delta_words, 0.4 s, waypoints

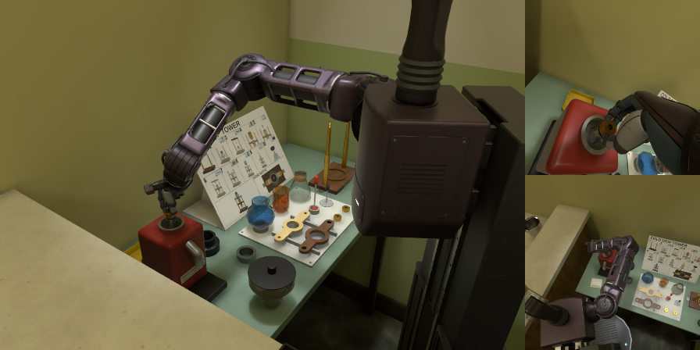R -229 612 882, 0 100 -1, -51 1 86, 18, tips 12 23 104, 21 54 106, 5 54 105, -8 36 47, -18 35 43. Base. Camera 860, 0 50 87, 100 0 0

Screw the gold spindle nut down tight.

R left 1 up 1 near 1 tipaway 1 cw 48 close 14t504513496i498491497m500493497r500500500l500500500 B500500500
